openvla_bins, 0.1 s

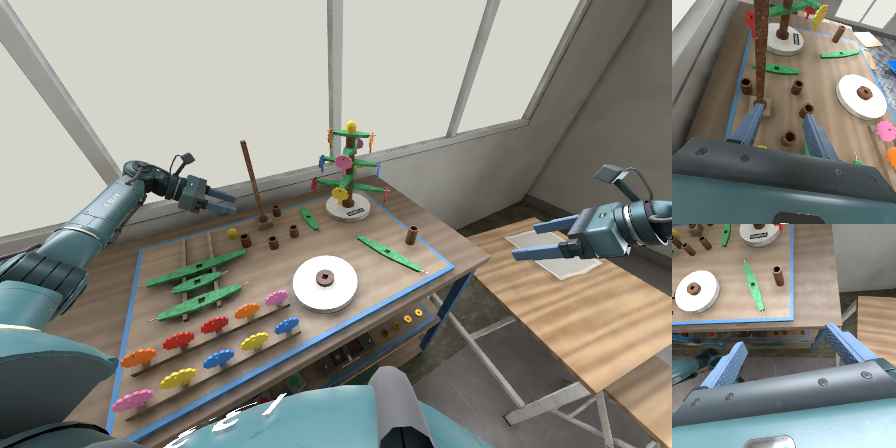R 399 34 455, -41 25 88, 78 -41 48, 110. L -307 -57 656, 77 26 58, 34 59 -73, 56. Base. Camera 525, 0 -77 -64

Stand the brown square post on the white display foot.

128 128 128 128 128 128 255 129 126 133 127 124 127 105 128 128 128
